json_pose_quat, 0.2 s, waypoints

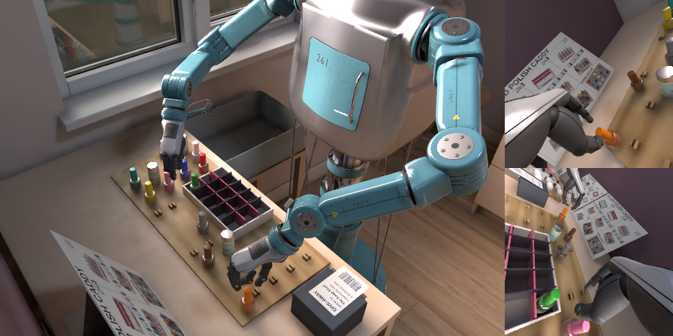R 503 -184 111, 3 0 -100, 76 64 2, 17, tips 15 25 124, 16 69 126, 6 44 71. L 576 218 104, 5 -2 -100, -92 39 -5, 17, tips 15 -24 124, 15 -69 126, 7 -43 74. Base. Camera 947 677 922, -49 -59 -64, -78 63 1
{"right": {"position": [0.503, -0.184, 0.111], "rotation": [0.011, 0.422, 0.907, 0.006], "gripper": 0.017, "thumb": [0.015, 0.025, 0.124], "index": [0.016, 0.069, 0.126], "middle": [0.006, 0.044, 0.071]}, "left": {"position": [0.576, 0.218, 0.104], "rotation": [0.014, -0.552, 0.833, -0.019], "gripper": 0.017, "thumb": [0.015, -0.024, 0.124], "index": [0.015, -0.069, 0.126], "middle": [0.007, -0.043, 0.074]}, "base": [0.000, 0.000, 0.000]}

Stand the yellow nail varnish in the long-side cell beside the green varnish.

{"right": {"position": [0.555, -0.209, 0.112], "rotation": [0.009, 0.422, 0.906, 0.016], "middle": [0.006, 0.044, 0.073]}, "left": {"thumb": [0.016, -0.024, 0.124]}}
